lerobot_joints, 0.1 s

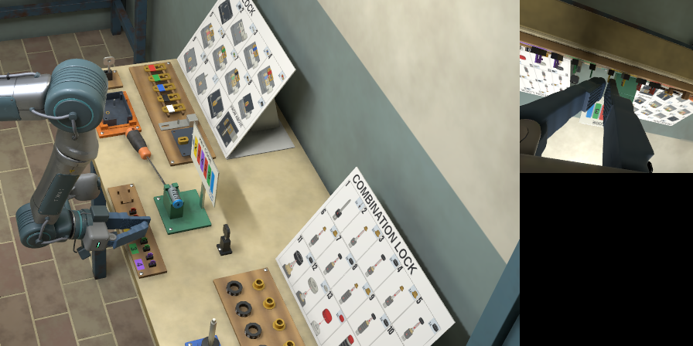R joints 13 73 128 -19 -94 -7, 567 -45 39, 96 11 -27, -11 99 0, 4. Torso joints 312. Camera 309 -1339 1515, 27 67 -69, 96 -25 12
{"j1.pos": 13.4, "j2.pos": 72.6, "j3.pos": 127.9, "j4.pos": -19.1, "j5.pos": -94.0, "j6.pos": -6.7, "grip.pos": 4, "t1.pos": 311.6}

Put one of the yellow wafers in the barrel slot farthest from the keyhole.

{"j1.pos": 13.5, "j2.pos": 73.3, "j3.pos": 127.3, "j4.pos": -19.2, "j5.pos": -94.0, "j6.pos": -6.8, "grip.pos": 8, "t1.pos": 311.6}
